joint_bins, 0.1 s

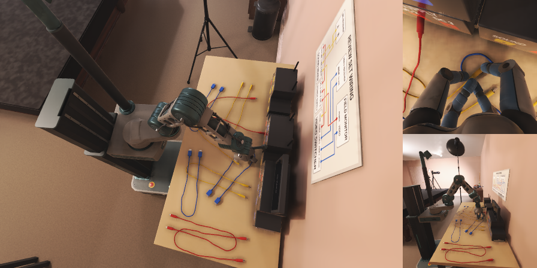R joints -11 29 30 116 -14 32 114, 589 -17 27, 10 19 -98, -56 -80 -21, 13, tips 0 -16 157, 45 0 158, 0 16 158, 8 0 143. Torso joints 574. Base. Camera 506 -336 1064, -13 36 -92, 99 11 -10

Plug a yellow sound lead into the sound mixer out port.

128 128 129 128 128 127 128 21 128 128 128 128 128 128 128 128 128 128 128 128 128 128 128 128
